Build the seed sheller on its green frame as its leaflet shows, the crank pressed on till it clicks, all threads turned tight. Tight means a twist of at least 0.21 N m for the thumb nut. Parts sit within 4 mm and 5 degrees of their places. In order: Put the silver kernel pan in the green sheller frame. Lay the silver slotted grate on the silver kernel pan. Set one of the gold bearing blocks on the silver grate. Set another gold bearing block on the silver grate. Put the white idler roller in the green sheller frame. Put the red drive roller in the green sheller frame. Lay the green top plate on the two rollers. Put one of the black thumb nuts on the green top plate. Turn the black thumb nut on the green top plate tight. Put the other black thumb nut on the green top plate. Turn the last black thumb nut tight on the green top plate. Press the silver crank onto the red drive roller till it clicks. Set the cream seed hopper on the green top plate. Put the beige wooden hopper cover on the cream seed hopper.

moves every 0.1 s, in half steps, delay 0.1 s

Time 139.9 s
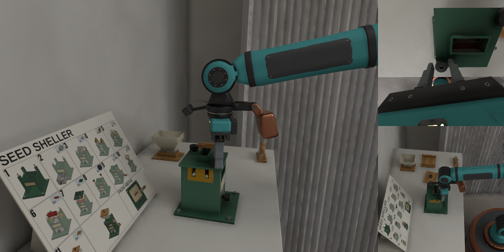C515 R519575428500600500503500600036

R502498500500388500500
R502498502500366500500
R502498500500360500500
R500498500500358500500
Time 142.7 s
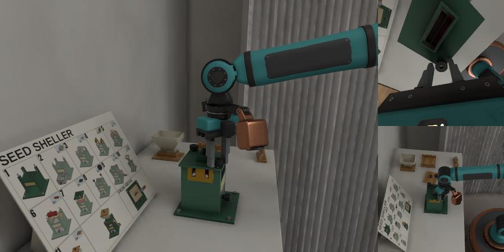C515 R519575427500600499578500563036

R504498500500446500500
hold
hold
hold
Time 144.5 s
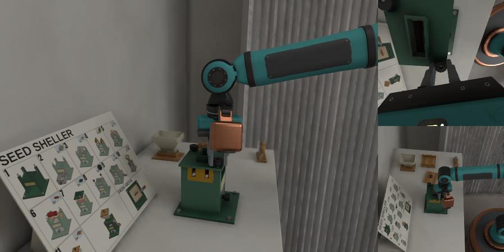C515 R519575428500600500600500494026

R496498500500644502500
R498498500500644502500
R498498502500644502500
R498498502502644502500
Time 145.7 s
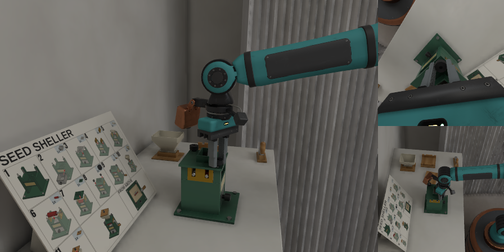C515 R519575428500600500421500439026

R502498500502642500500
R502498500502642500500
R504498500500644500500
R504498498500644500500
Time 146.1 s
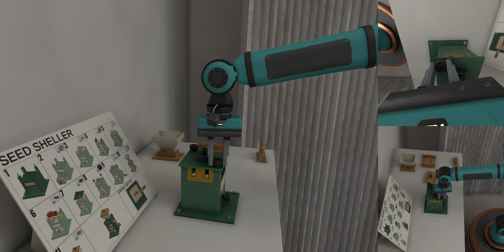C515 R519575428500600501401500515026

R502498498500644500500
R502498498500644500500
R502498496500642500500
R502498496500638500500
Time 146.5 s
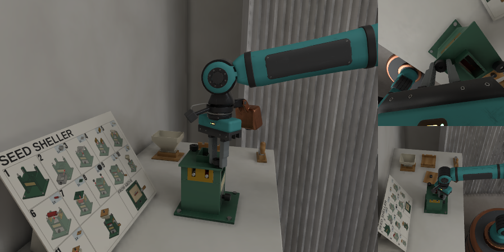C515 R519575428500600501443500582026

R502498496500600500500
R502498498500558500500
hold
hold
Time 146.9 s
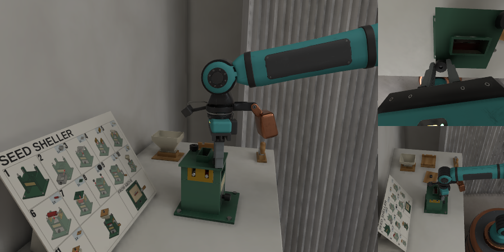C515 R519575428501600500502500600026

hold
hold
R502498498500500500510
hold
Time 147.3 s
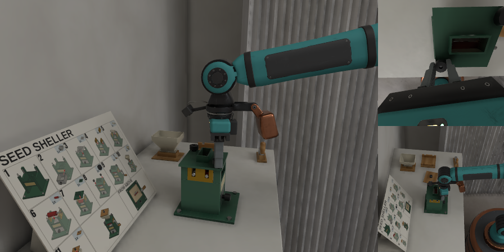C515 R519575428501600500505500600028

hold
hold
R502498500500480500500
R502498500500438500500
R502498500500396500500
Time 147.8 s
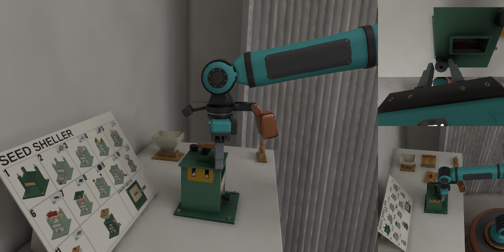C515 R519575428501600500500500600036

R500496502500368500500
R500496502500360500500
R500498502500358502500
R500498500500358502500
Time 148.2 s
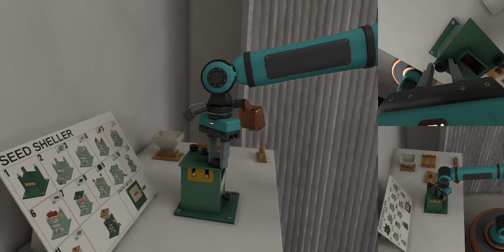C515 R519575428501600500435500576036

R500498500500358502500
R500498500502358500500
R500498500502358500500
R500498500502358502500
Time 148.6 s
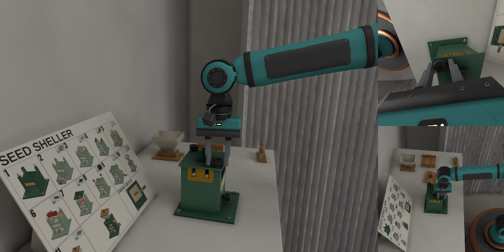C515 R519575428500600500400500505036

R500496498500360502500
R500496498500360502500
R500498498500360500500
R500498498500358500500
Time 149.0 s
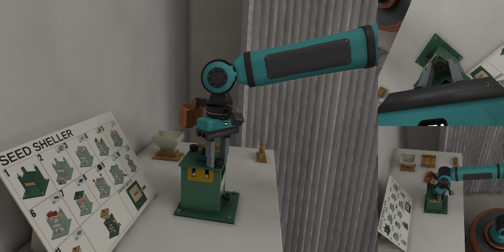C515 R518575428499600500427500432036

R500498498500358500500
R502498498500358502500
R502498496500358502500
R502498496498358500500
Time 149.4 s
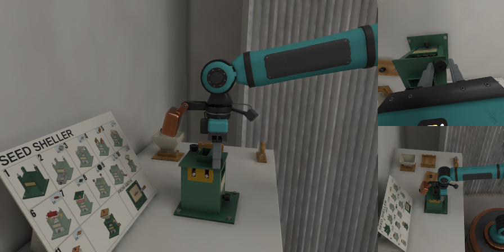C515 R518575428499600500499500400036

R502498496500358500500
R502498498500358500500
R504498498500358500500
R504496498500360500500
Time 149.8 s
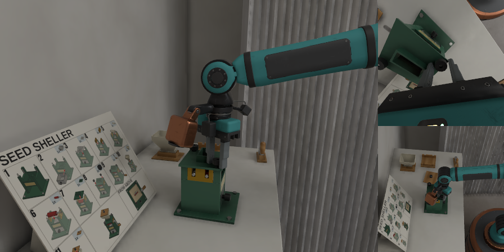C515 R518575427499600500571500430036

R504498498500360500500
R504498498500358500500
R504498498500358498500
R504498500500358498500
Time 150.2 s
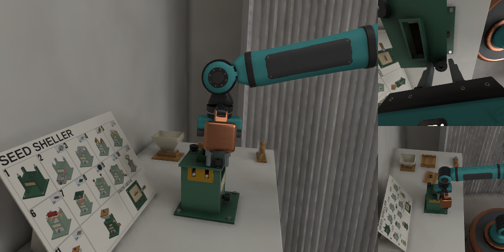C515 R519575427499600499600501503036

R504498500500358498500
R504498500500362500500
R504498500500394500500
hold
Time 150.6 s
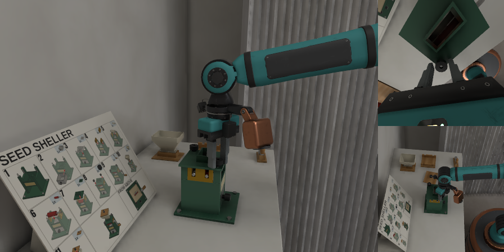C515 R519575427500600499568500574036

hold
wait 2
R502496498500500500500
hold
hold
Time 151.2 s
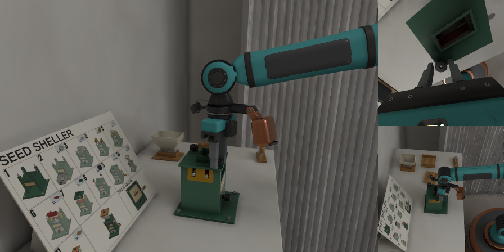C515 R519575427501600499554500584036

R500498500500500500464
hold
hold
hold
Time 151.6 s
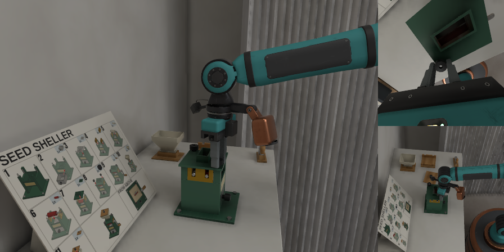C515 R519575428501600499554500584027

R500498498500516500500
R498498498500558500500
R498498498500600500500
R498498498500628500500
R496498498500640500500
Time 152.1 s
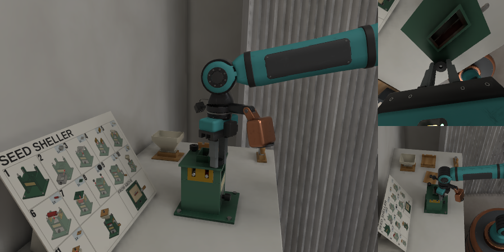C515 R519575428501600499573500569027

R496498498500642500500
R496498500500642502500
R496498500500642502500
R496498502502642502500
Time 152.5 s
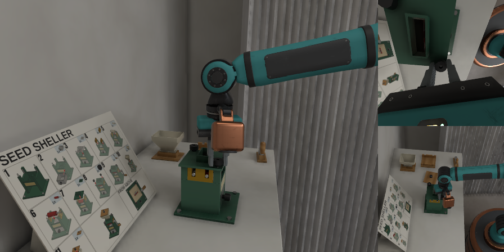C515 R519575427500600499600500497027

R496498502502644502500
R496498502502644502500
R498498504502644502500
R498498504502642502500
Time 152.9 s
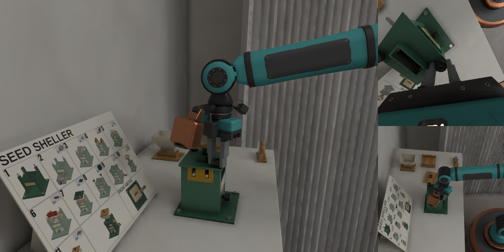C515 R519575428500600499567500426027

R498498504502642502500
R500498504502642502500
R500498504502642502500
R502500504502642500500
